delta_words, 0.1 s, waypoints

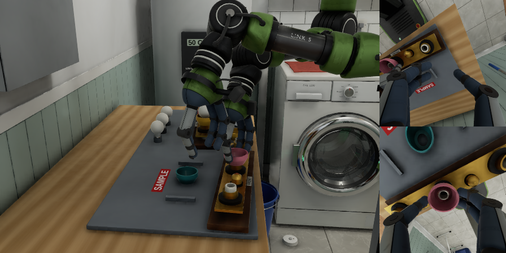R 107 364 853, 0 100 0, 55 0 83, 53, tips 0 -35 145, 12 36 147, -12 35 147. L 22 280 689, 0 100 0, -67 0 -74, 42, tips 0 30 146, 12 -29 147, -12 -29 146. Base. Camera 470, 0 33 94, 100 1 0

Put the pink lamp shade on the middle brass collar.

R up 1 tipaway 0 open 2t500498500i500502500m500502500 L up 1 near 1 close 1t500500500i500499500m500500500 B500500500
